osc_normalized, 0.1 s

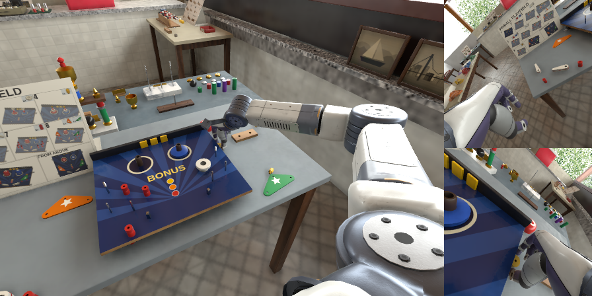R 610 -450 815, 1 0 -100, 98 -22 1, 17, tips 15 24 124, 15 70 126, 6 43 74, -10 40 66, -21 39 60. L 378 438 1007, 0 0 -100, -99 11 0, 15, tips 16 -26 124, 15 -68 126, 6 -44 74, -10 -40 66, -21 -39 60. Base. Head -39 40. Camera 115 -54 1336, 59 -48 -65, -64 -77 0

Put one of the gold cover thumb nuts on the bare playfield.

[0.000, 0.000, 0.000, 0.000, 0.000, 0.000, 0.73, -0.001, 0.025, 0.000, 0.001, -0.036, 0.000, 0.000, 0.000, 0.000, 0.000, 0.000, 0.000, 0.000, 0.000, 0.000, 0.000, 0.000, 0.000, 0.000, 0.000, 0.000, 0.68, 0.000, 0.000, 0.000, 0.000, 0.000, 0.000, 0.000, 0.000, 0.000, 0.000, 0.000, 0.000, 0.000, 0.000, 0.000, 0.000, 0.000, 0.000, 0.000, 0.000]
